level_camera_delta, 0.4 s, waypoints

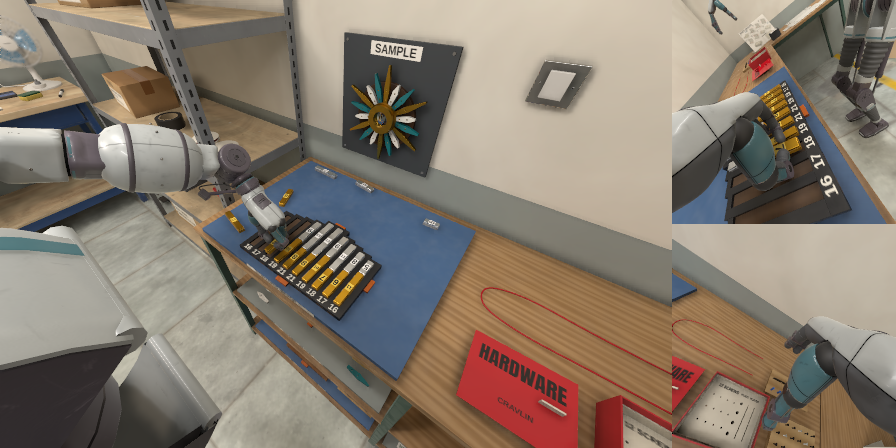R 607 300 11, 0 100 0, 63 0 78, 119, tips 21 -14 152, 30 130 154, 6 130 155. L -177 567 495, 8 100 -5, -81 10 58, 5, tips 24 -39 134, 27 -74 136, 9 -55 79. Base. Head 39 44. Camera 619, 0 70 72, 100 0 0

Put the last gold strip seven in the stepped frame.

R500500500 L500504500494500504495t501493497i501506497m500500500 B500500500
